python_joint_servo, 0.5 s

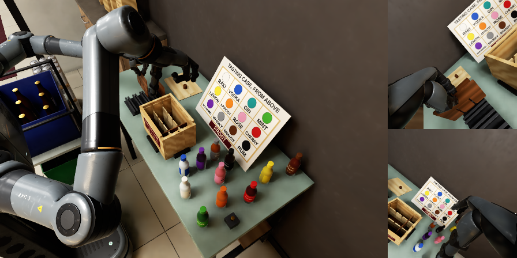R joints 74 77 -32 114 81 -97 51, 559 -236 472, 0 0 -100, 100 0 0, 96, tips 17 -13 122, 29 106 123, 6 107 125, -13 40 67. L joints 48 67 -48 111 52 -66 48, 634 212 191, 1 1 -100, -99 15 -1, 0, tips 17 -39 123, 24 -54 125, 6 -53 124, -13 -41 58. Torso joints 655. Base. Camera 314 -705 911, 35 53 -77, 83 -56 -1
right.servo_j([1.287, 1.351, -0.563, 1.984, 1.415, -1.690, 0.882])
right.gripper.move(0.096)
right.move_thumb(0.017, -0.013, 0.122)
right.move_index(0.029, 0.106, 0.123)
right.move_middle(0.006, 0.107, 0.125)
right.move_ring(-0.013, 0.040, 0.067)
left.servo_j([0.840, 1.161, -0.846, 1.943, 0.901, -1.144, 0.834])
left.gripper.move(0.000)
left.move_thumb(0.017, -0.039, 0.123)
left.move_index(0.024, -0.054, 0.125)
left.move_middle(0.006, -0.053, 0.124)
left.move_ring(-0.013, -0.041, 0.058)
torso.move(0.655)
base.move(0.000, 0.000, 0.000)

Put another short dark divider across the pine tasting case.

right.move_ring(-0.013, 0.040, 0.066)
left.servo_j([0.969, 1.130, -0.783, 1.908, 1.206, -1.140, 0.430])
left.move_thumb(0.021, -0.065, 0.110)
left.move_index(0.023, -0.037, 0.118)
left.move_middle(0.006, -0.041, 0.118)
left.move_ring(-0.013, -0.041, 0.057)
